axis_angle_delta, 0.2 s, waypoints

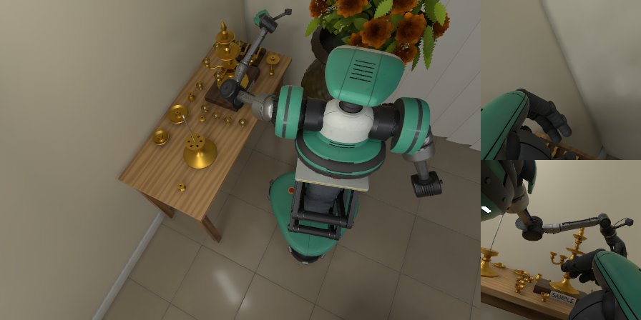R 250 -59 881, -20 78 -59, 24 62 74, 96, tips 15 -12 123, 21 106 124, 4 106 125, -13 107 122, -28 104 102. L 649 380 998, 39 -8 -92, -79 -55 -28, 17, tips 16 -31 123, 23 -63 124, 6 -64 124, -10 -40 65, -21 -39 59. Base. Camera -587 169 2022, 42 17 -89, 20 -97 -9

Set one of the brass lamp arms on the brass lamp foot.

right position: 0.0 -0.1 0.0; rotation: -0.66 0.75 0.09 0.5
left position: 3.3 4.5 -9.1; rotation: -0.16 0.14 0.98 22.6; gripper: 2.3; thumb: -0.1 0.4 0.2; index: 0.1 -0.3 0.1; middle: 0.0 -0.3 0.1; ring: 0.0 0.0 0.1; little: 0.0 0.0 0.1
base: 0.0 0.0 0.0
